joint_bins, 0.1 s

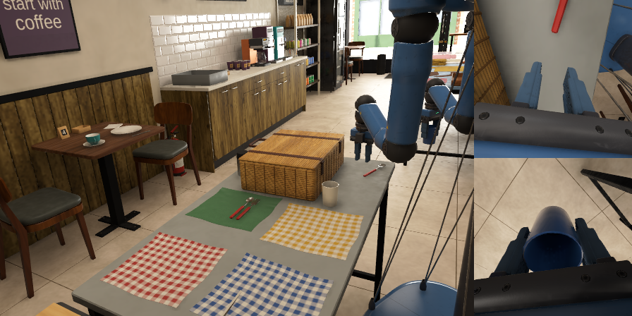R joints 39 -4 115 0 -111 -28, 330 -420 904, 0 0 -100, 19 98 0, 59. L joints -34 -1 112 0 -110 136, 363 29 900, 0 0 -100, -97 -22 -1, 32. Torso joints 747. Base. Camera -510 1225 1451, 78 -52 -34, -57 -82 -7

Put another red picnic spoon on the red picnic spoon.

128 128 128 128 128 128 153 121 137 116 129 131 131 87 128 128 128 128
